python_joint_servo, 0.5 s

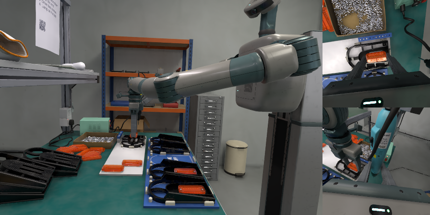R joints 74 74 -88 131 -147 44 -121, 622 -307 179, 76 28 -59, 34 -94 -1, 36. L joints 73 -9 -79 61 69 -93 68, 632 -163 49, 0 0 -100, 1 -100 0, 76. Torso joints 657. Base. Camera 531 885 328, -4 -99 -13, -100 3 4
right.servo_j([1.297, 1.288, -1.537, 2.281, -2.558, 0.776, -2.108])
right.gripper.move(0.036)
left.servo_j([1.275, -0.160, -1.388, 1.059, 1.200, -1.619, 1.194])
left.gripper.move(0.076)
torso.move(0.657)
base.move(0.000, 0.000, 0.000)

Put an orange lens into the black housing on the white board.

right.servo_j([1.296, 1.291, -1.536, 2.284, -2.563, 0.775, -2.105])
right.gripper.move(0.026)
left.servo_j([1.251, -0.159, -1.398, 1.053, 1.184, -1.599, 1.189])
left.gripper.move(0.072)
